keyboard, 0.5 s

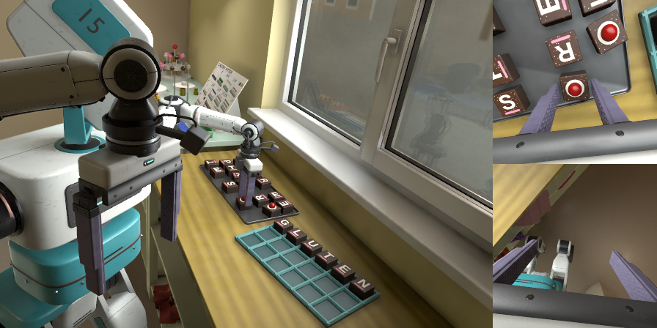R -118 356 435, 0 100 0, -49 0 -87, 128. L 65 684 1191, 0 100 0, 35 0 -94, 56. Base. Camera 726, 4 42 91, 99 -10 0

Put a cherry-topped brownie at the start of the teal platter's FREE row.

L> f9 x8
